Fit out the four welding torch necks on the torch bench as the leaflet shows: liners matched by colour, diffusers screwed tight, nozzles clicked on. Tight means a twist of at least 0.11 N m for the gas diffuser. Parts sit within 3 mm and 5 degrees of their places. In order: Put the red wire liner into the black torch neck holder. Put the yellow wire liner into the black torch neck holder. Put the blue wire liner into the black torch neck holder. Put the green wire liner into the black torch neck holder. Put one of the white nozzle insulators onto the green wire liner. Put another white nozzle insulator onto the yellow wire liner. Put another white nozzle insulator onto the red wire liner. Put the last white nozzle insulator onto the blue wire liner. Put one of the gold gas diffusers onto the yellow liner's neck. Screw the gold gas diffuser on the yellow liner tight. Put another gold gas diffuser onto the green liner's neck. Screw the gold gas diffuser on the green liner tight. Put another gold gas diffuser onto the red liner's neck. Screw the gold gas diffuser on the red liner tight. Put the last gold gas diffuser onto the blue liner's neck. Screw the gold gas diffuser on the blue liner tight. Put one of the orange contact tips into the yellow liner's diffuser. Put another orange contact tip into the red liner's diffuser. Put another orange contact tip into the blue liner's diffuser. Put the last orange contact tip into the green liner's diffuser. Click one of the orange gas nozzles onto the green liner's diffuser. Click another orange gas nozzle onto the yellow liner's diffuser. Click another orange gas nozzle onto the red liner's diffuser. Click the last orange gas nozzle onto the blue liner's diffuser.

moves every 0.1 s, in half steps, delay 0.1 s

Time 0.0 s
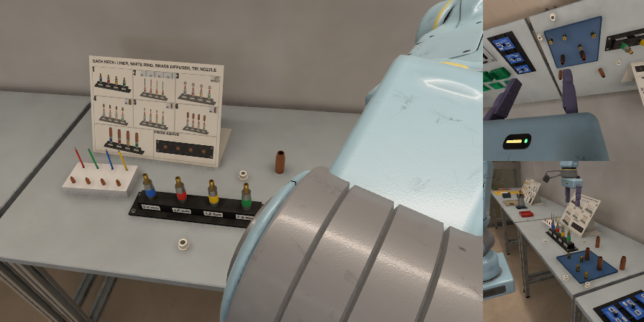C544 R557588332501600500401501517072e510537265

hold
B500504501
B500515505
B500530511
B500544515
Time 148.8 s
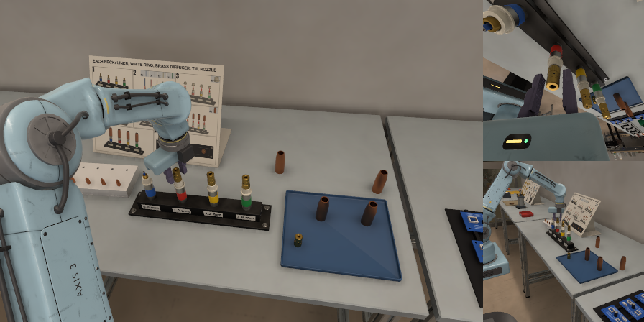C544 R458645390500600501557499582030e436560319

R488500502500388500500
R485500500498390501500
R485500499498388501500
R488500495500386500500
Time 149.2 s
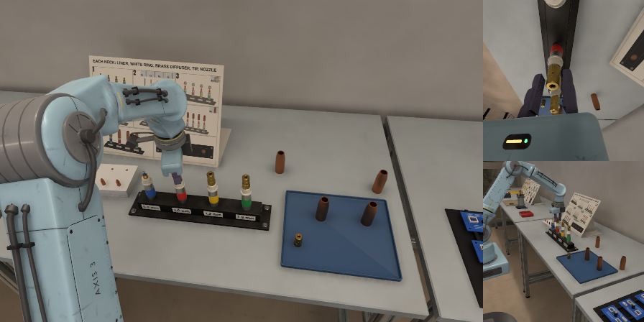C544 R456645391500600500477500597030e443558319

R489500493500388500500
R491500490498386501500
R492500488498390501500
R495500485500386500500
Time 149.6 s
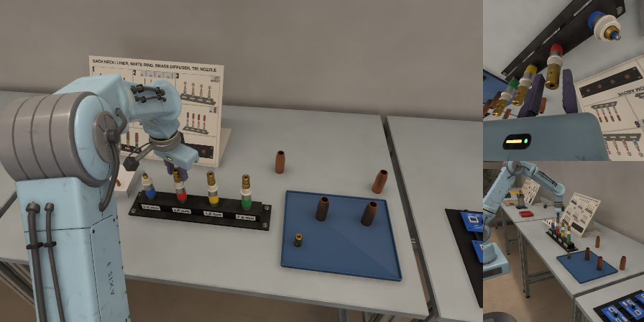C544 R453645389500600499412501547030e450557317

R500500485501388502500
R502500487501388502500
R505500488500388500500
R506500487500388500500
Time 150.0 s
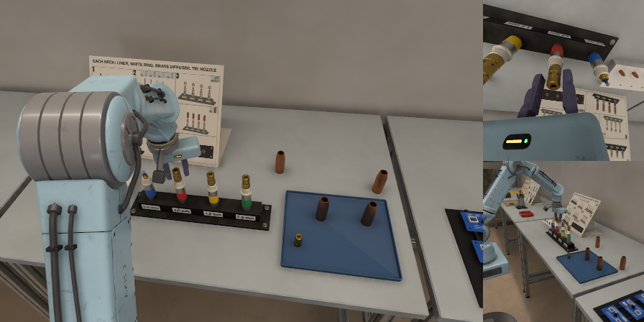C544 R453645386501600499407500463030e457555315

R509500489500392500500
R510498493500392500500
R511498496500392500500
R514502498501394502500
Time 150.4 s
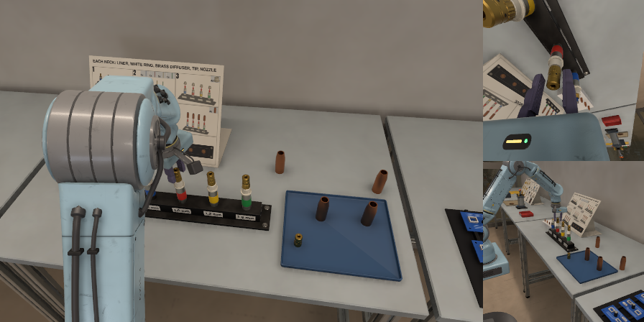C544 R455645384502600500464500407030e463554314

R515502500501394502500
R513500502500398500500
R510500505500410500500
R506500506500426500500
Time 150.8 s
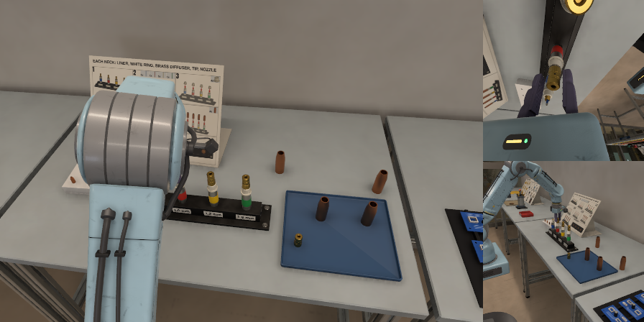C544 R458645384502600501542500409030e471555314

R500500506500448500500
R496500508500470500470
R497500505498486501500
R499500503
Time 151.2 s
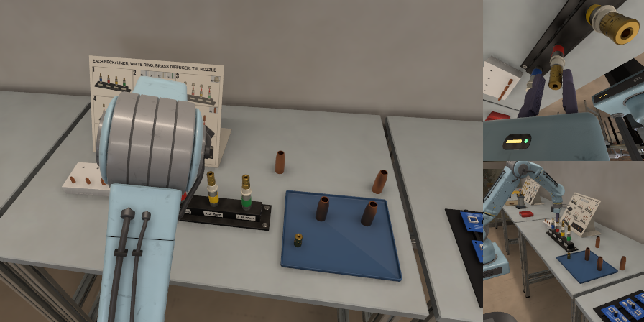C544 R458645385502600501575499434028e474557315

hold
hold
hold
R498500501500520500500
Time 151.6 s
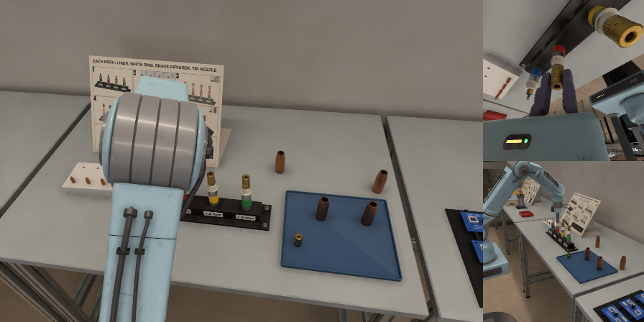C544 R458645386502600500577499436018e474557315

R497500499500542500500
R495500497502564499500
R493500498502584499500
R492500501500600500500
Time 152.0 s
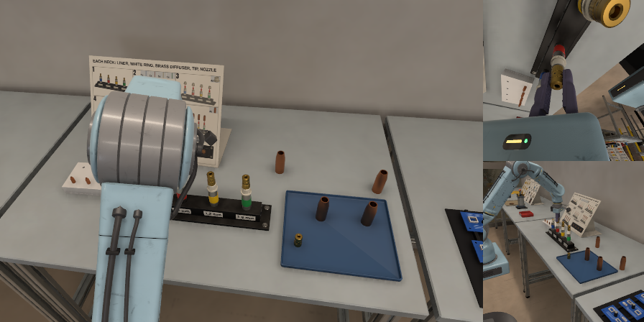C544 R457645385502600500548500412018e472556315

R492500501500606500500
R490500503499610498500
R491500505499610498500
R492500507500612500500
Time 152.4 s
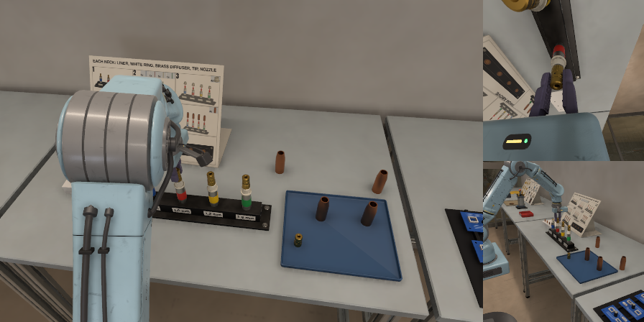C544 R455645385502600499471500404018e465555315

R494500508500610500500
R495500510500612500500
R497502511499614498500
R500502513499614498500
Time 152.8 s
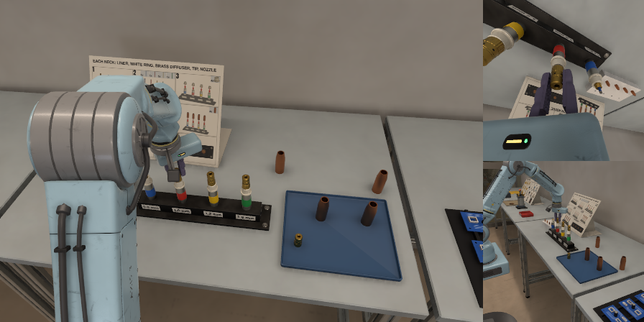C544 R454645386501600499409500459018e458555315

R502502512502614499500
R504502511502614499500
R506502511499618498500
R509502510499616498500
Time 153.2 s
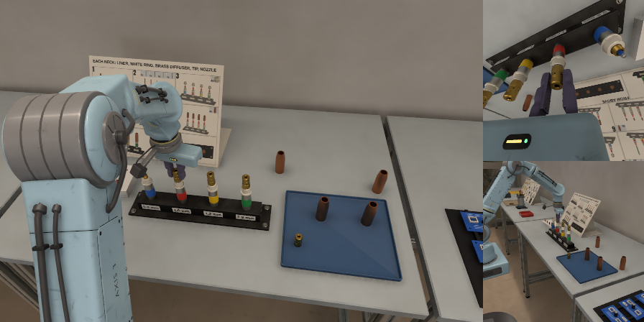C544 R454645388500600499410500543018e452556317

R511500507501616497500
R510500505502614499500
R511500503500616500500
R511500501500616500500
